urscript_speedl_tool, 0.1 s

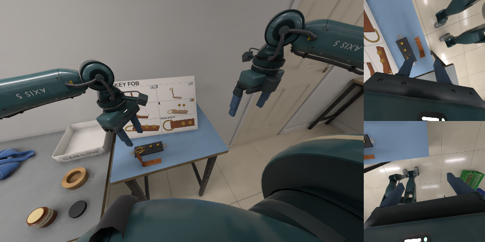R 215 238 325, 0 100 0, 92 0 39, 110. L -162 317 269, 17 98 -6, -30 0 -96, 50. Base. Camera 525, 0 68 74, 100 0 0

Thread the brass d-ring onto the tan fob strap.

speedl(in_tool([0.000, 0.000, 0.000, 0.00, 0.00, 0.00]), a=5) # right
rq_move(0) # right
speedl(in_tool([-0.073, -0.073, 0.077, 0.28, 0.25, -1.14]), a=5) # left
rq_move(138) # left
set_base([0.000, 0.000, 0.00])
